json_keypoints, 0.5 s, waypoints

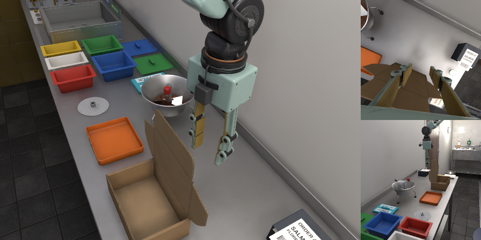R 797 27 231, 0 -2 -100, 29 -96 1, 65. Camera 473 -367 753, 39 65 -66, 88 -47 5
{"arm": {"points": [797.8, 28.9, 351.0, 785.1, 67.9, 230.4, 809.9, -13.7, 231.6]}}

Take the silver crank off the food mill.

{"arm": {"points": [840.8, 227.0, 362.0, 819.7, 253.6, 242.0, 861.8, 200.4, 242.0]}}
